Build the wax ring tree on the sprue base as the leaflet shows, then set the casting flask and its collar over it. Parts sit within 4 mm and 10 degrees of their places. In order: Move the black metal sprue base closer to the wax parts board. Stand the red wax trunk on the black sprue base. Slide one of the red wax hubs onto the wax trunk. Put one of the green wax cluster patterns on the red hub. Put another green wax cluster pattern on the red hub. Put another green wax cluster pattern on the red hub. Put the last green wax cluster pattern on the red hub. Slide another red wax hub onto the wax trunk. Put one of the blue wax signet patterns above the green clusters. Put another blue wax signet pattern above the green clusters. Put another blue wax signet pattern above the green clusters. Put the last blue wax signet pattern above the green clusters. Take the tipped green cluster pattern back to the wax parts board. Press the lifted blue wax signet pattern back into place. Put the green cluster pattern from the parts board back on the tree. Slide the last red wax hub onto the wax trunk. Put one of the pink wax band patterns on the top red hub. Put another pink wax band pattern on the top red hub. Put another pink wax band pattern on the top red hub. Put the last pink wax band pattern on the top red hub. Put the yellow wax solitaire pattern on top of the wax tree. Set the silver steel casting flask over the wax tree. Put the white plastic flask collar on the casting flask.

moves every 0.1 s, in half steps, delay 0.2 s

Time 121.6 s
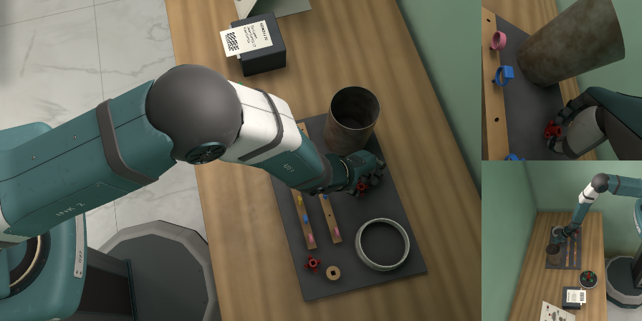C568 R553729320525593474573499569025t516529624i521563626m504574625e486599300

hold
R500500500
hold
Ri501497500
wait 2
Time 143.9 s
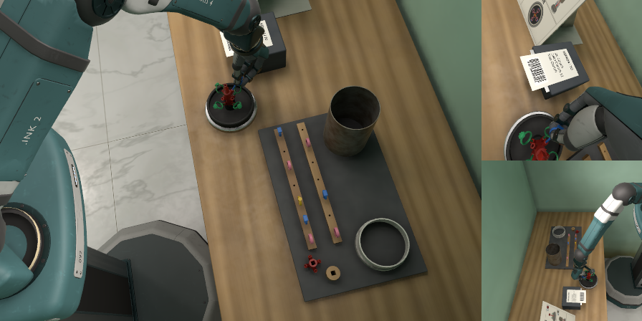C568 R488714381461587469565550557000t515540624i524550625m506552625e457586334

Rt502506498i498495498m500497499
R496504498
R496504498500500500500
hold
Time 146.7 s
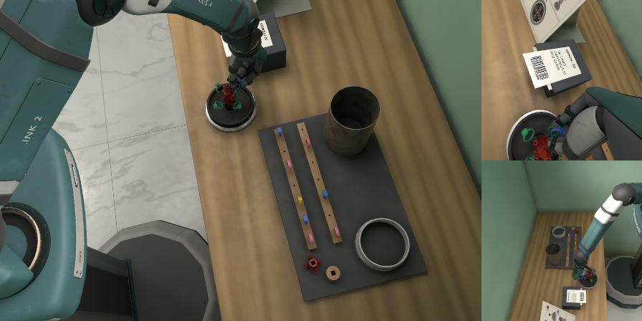C568 R487715380461586468564551557012t514528624i522557627m504554625e457587334

Ri500503500
hold
hold
R504496502t501500500i502508498m502511500
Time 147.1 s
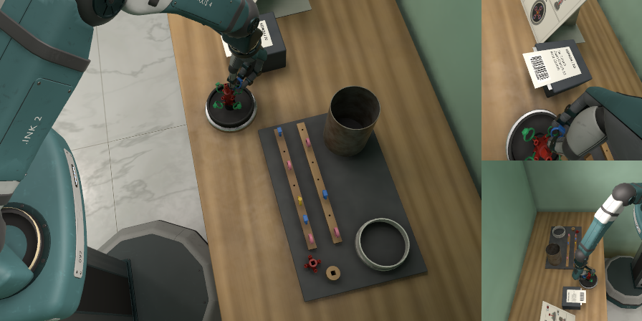C568 R487715380461586468564551557012t514528624i521557627m504555625e457587334

R506494504i502507498
R508490507i502507499
R511484509i501505499m501503500
R515478513
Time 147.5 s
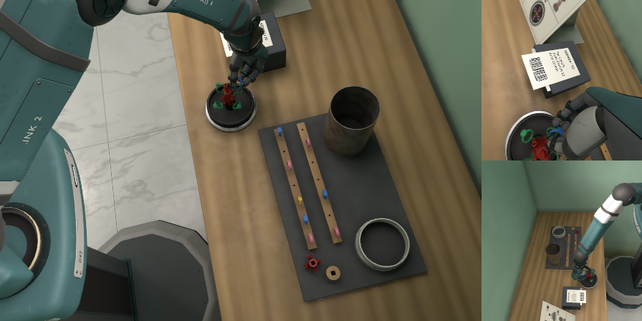C568 R488714381461586468564551557021t515528624i523564626m506565625e457587334

R519478513
R524482502502502498500t500500501
R529490482504506496500
R540498453507510492500
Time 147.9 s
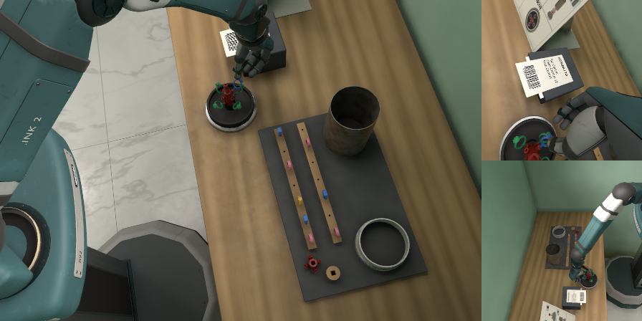C568 R492710383461587469565550557022t515528624i523565625m506565625e457586333

R551504430511512489500
R556510416513514485500
R555514410513516485500
R553516408513516481500
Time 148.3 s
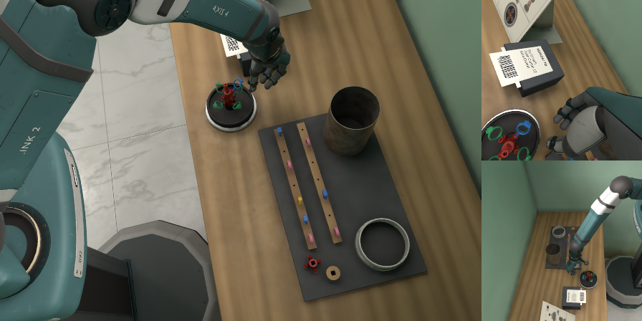C568 R504711368467592481575538554022t515528625i523566625m506565625e462582325

R551516405514516479500
R551516403514516477500
R549514401514516475500
R545512399512516473500
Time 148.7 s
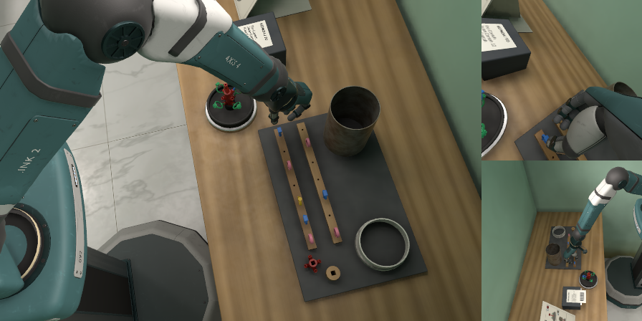C568 R514714351478597492585523548022t515528625i523566625m506565625e468579315

R544510399510516473500
R545510401508516475500
R543508405506516476500
R538508417503514480500
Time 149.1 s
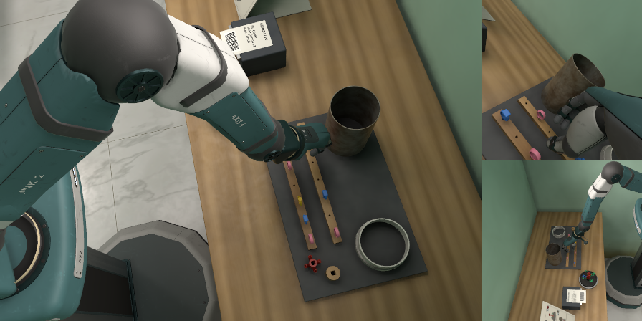C568 R525717331497600502593502537022t515528625i523566625m506565625e475580304

R531512432501512484500
R521516455501508490500
R512516475500504494500
R505510486
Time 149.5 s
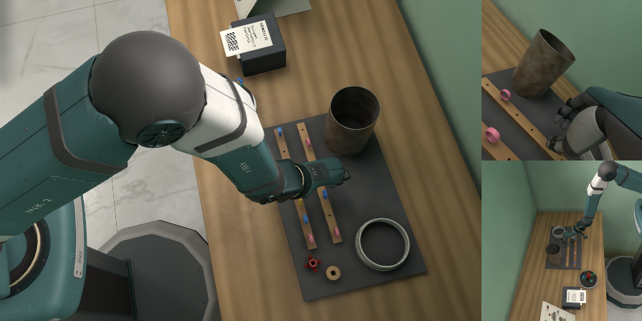C568 R532719317509600504595490529022t515528625i523566625m506565625e480584297

hold
hold
R500500500500500500500
R500502500
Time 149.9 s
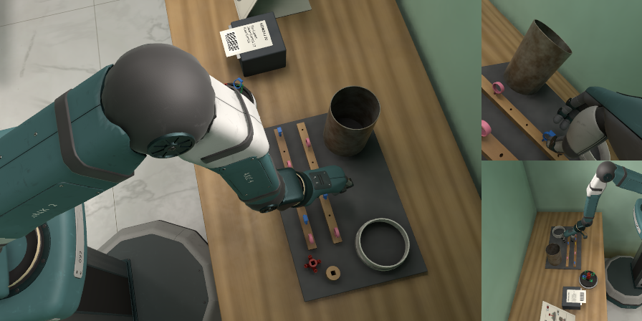C568 R532720316511599503595489528022t515528625i523566625m506565625e481585296

R500514500
R500526500
R500530500
R500524500
R500514500
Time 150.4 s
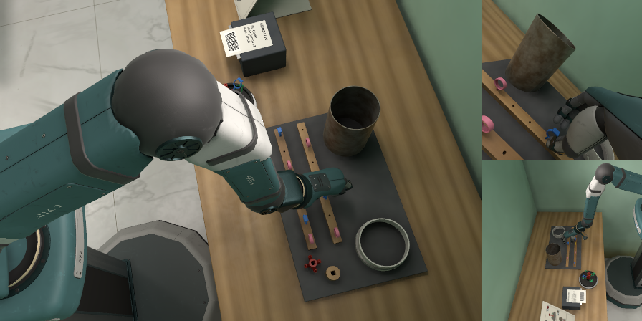C568 R533725316510599503595489528022t515528625i523566625m506565625e483589297

hold
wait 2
Rt500506499i500495500m500496500
hold
Rt500506500i500495500
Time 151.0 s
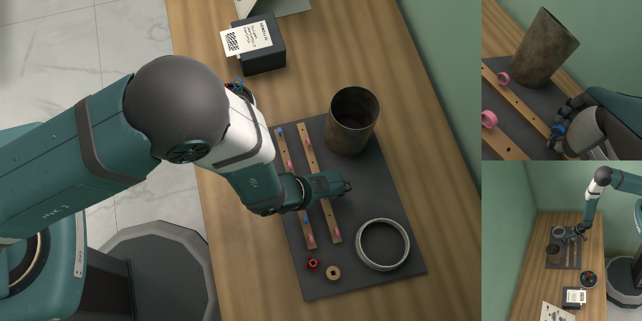C568 R533727316511599503595489528022t515528625i523566625m506565625e484591297

Rt500504500i500495500m500496500
Rt500503500i500495500m501496500
Rt500504500i500495500m501496500
Rt500504500i500495500m500496500
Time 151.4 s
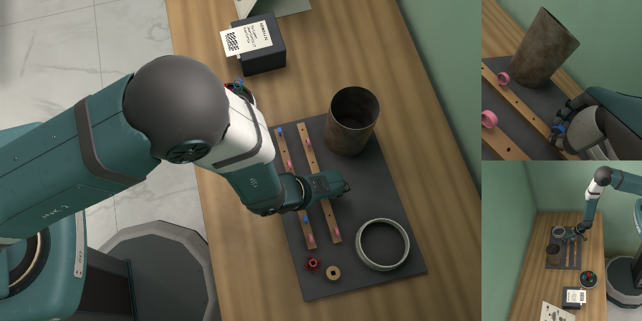C568 R533727316511599503595489528010t515535624i524559626m506560625e484591297

Rt500504500i500495500m500496500
Rt500504500i500495500m500495500
Rm500495500
Rt500503499i500498499m500499499
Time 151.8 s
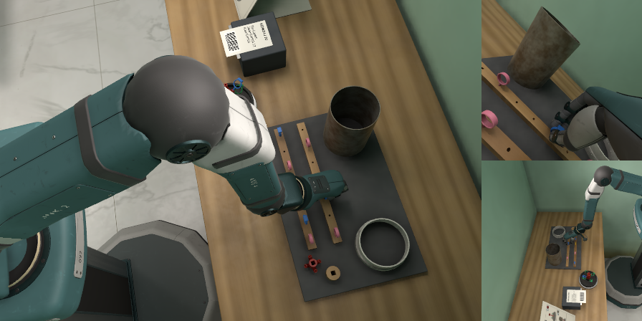C568 R533727316511599503595489528001t515539625i524554626m507556625e484591297

Rt501507497i499496498m499498498
Rt501508497
R500496500t501508497i499494498m499496498
R498490500
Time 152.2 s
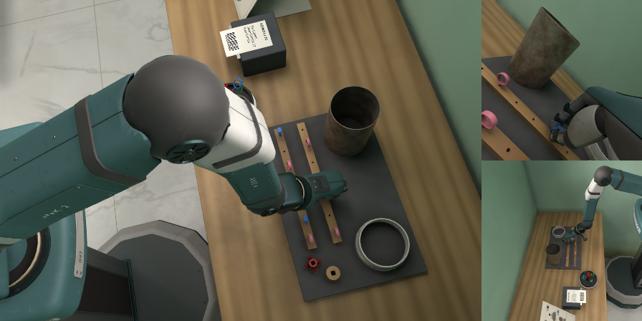C568 R533727316511599503595489528000t515540624i524553626m506555625e484591297

R498482498t500506498i498494498
R498480498m500495498
R500480500
R500484500t501505499m500497499
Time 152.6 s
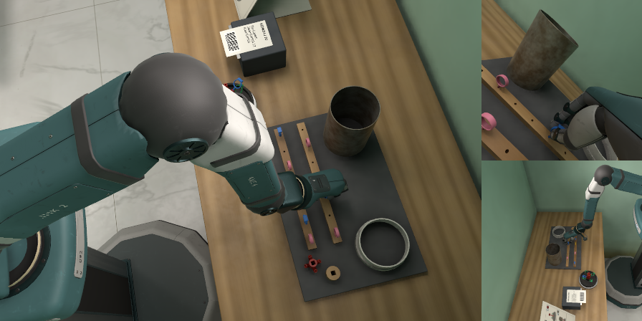C568 R532724316511599503595489528000t515542623i524552626m506554625e482588297

hold
hold
hold
R498492504496496500500
